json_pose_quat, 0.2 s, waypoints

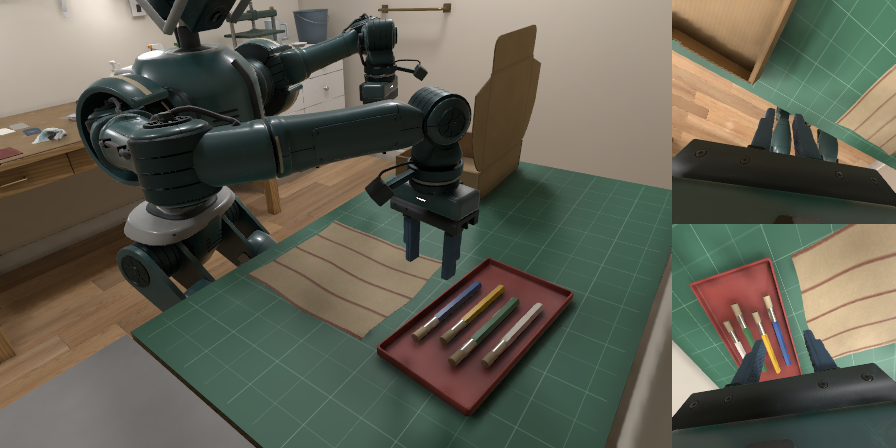R 552 -207 109, 0 0 -100, -90 45 0, 54. L 352 202 150, 1 0 -100, 0 -100 0, 26. Base. Camera 648 -726 468, -37 79 -49, 92 39 -6
{"right": {"position": [0.552, -0.207, 0.109], "rotation": [0.001, -0.526, 0.850, 0.002], "gripper": 0.054}, "left": {"position": [0.352, 0.202, 0.150], "rotation": [0.002, 1.000, 0.000, 0.006], "gripper": 0.026}, "base": [0.000, 0.000, 0.000]}

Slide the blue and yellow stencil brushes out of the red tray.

{"right": {"position": [0.551, -0.208, 0.109], "rotation": [0.002, -0.526, 0.850, 0.001]}, "left": {"position": [0.351, 0.202, 0.151], "rotation": [0.000, 1.000, 0.000, 0.000]}, "base": [0.018, -0.002, 0.045]}
